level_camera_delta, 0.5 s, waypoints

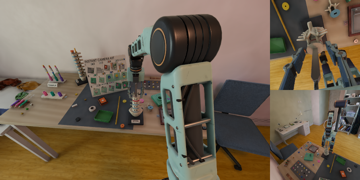R 6 461 519, 1 100 -1, 100 -1 -1, 61. Base. Camera 703, 0 63 77, 100 0 0

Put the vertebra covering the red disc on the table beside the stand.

R500500500500501500478
